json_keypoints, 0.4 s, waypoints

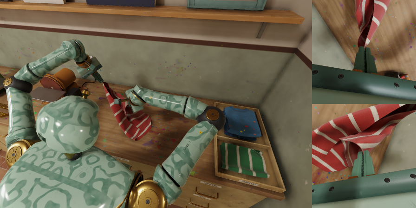R 502 15 197, 42 52 -74, 49 56 67, 2. L 553 210 284, 30 -18 -94, -70 63 -34, 2. Base. Camera -9 -299 738, 70 23 -68, 30 -95 -1
{"right": {"points": [451.5, -47.0, 286.5, 497.0, 9.0, 190.0, 507.7, 21.3, 204.6]}, "left": {"points": [517.1, 230.5, 396.5, 545.5, 216.4, 280.3, 560.7, 202.7, 287.7]}, "base": [0.0, 0.0, 0.000]}

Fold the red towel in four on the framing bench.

{"right": {"points": [414.9, -47.9, 317.9, 466.9, -6.2, 217.6, 480.1, 3.8, 230.8]}, "left": {"points": [534.5, 205.1, 429.9, 566.7, 185.9, 315.5, 582.5, 176.4, 323.3]}, "base": [0.2, 0.0, 0.000]}
